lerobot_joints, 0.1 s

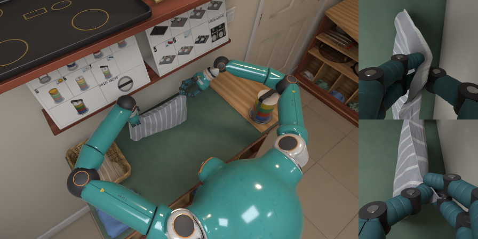R joints 76 67 -55 93 116 -55 26, 556 -132 258, 24 71 -66, 94 -1 34, 0, tips 0 7 140, 12 13 143, -12 11 150. L joints 102 60 -76 96 88 -75 -122, 564 149 261, 35 -10 -93, 94 -1 35, 0, tips 0 5 145, 12 -2 147, -12 -1 145. Torso joints 479. Base. Camera -70 280 1148, 48 -29 -83, -55 -84 -3
{"right_j1.pos": 75.8, "right_j2.pos": 67.2, "right_j3.pos": -54.7, "right_j4.pos": 92.5, "right_j5.pos": 115.7, "right_j6.pos": -55.1, "right_j7.pos": 26.2, "right_grip.pos": 0, "right_thumb_x.pos": 0.0, "right_thumb_y.pos": 7.4, "right_thumb_z.pos": 140.1, "right_index_x.pos": 11.5, "right_index_y.pos": 13.2, "right_index_z.pos": 143.3, "right_middle_x.pos": -11.5, "right_middle_y.pos": 11.5, "right_middle_z.pos": 149.9, "left_j1.pos": 101.5, "left_j2.pos": 60.1, "left_j3.pos": -76.2, "left_j4.pos": 95.6, "left_j5.pos": 88.3, "left_j6.pos": -75.3, "left_j7.pos": -122.0, "left_grip.pos": 0, "left_thumb_x.pos": 0.0, "left_thumb_y.pos": 5.1, "left_thumb_z.pos": 144.9, "left_index_x.pos": 11.5, "left_index_y.pos": -1.6, "left_index_z.pos": 147.2, "left_middle_x.pos": -11.5, "left_middle_y.pos": -1.2, "left_middle_z.pos": 145.5, "t1.pos": 478.6, "forward.pos": 0.0, "left.pos": 0.0, "turn_left.pos": 0.0}

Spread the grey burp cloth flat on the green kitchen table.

{"right_j1.pos": 74.0, "right_j2.pos": 67.6, "right_j3.pos": -55.4, "right_j4.pos": 94.1, "right_j5.pos": 115.2, "right_j6.pos": -52.9, "right_j7.pos": 25.6, "right_grip.pos": 0, "right_thumb_x.pos": 0.0, "right_thumb_y.pos": 26.9, "right_thumb_z.pos": 125.7, "right_index_x.pos": 11.5, "right_index_y.pos": 0.1, "right_index_z.pos": 138.2, "right_middle_x.pos": -11.5, "right_middle_y.pos": -21.3, "right_middle_z.pos": 132.1, "left_j1.pos": 99.7, "left_j2.pos": 60.4, "left_j3.pos": -76.7, "left_j4.pos": 97.8, "left_j5.pos": 86.4, "left_j6.pos": -73.8, "left_j7.pos": -120.5, "left_grip.pos": 0, "left_thumb_x.pos": 0.0, "left_thumb_y.pos": -24.0, "left_thumb_z.pos": 124.8, "left_index_x.pos": 11.5, "left_index_y.pos": 23.9, "left_index_z.pos": 131.3, "left_middle_x.pos": -11.5, "left_middle_y.pos": 19.2, "left_middle_z.pos": 133.2, "t1.pos": 478.5, "forward.pos": 0.0, "left.pos": 0.0, "turn_left.pos": 0.0}
